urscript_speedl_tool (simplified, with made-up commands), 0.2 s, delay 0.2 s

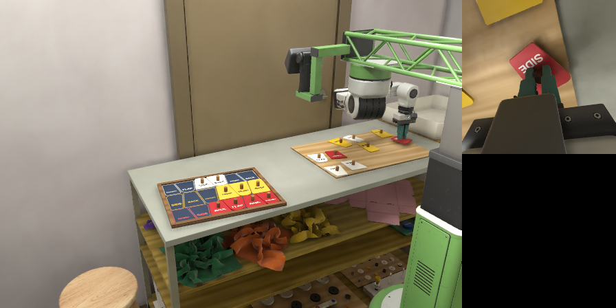R 822 721 1847, 0 100 0, 97 0 23, 12. Base. Camera 762, -1 39 92, 100 3 0

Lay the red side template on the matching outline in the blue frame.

speedl(in_tool([0.004, -0.234, -0.059, 0.00, -0.01, -0.57]), a=5)
rq_move(254)
set_base([0.000, 0.000, 0.00])
